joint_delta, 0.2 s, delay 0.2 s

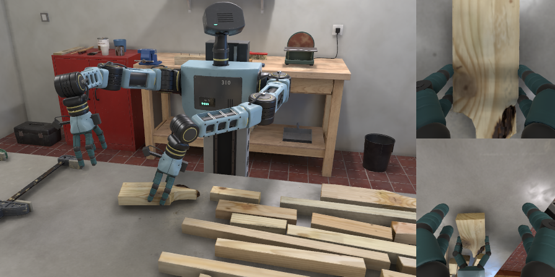R joints 107 34 -102 47 -68 98 1, 599 -292 142, -4 17 -98, -97 -23 0, 101, tips 19 -59 131, 19 59 131, -19 59 131, -19 -59 131. L joints 88 -2 -87 43 -82 71 -124, 599 -84 37, 9 -37 -92, -98 -22 -1, 82, tips 19 49 132, 19 -49 132, -19 -49 131, -19 50 132. Torso joints 612. Camera 1517 287 614, -90 -21 -38, -23 97 -1

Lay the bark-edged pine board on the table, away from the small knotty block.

R499498500499500499497501t500500500i500501500m500501500r500499500 L504494499491498497510485t500475499i500539496m500541495r500459496
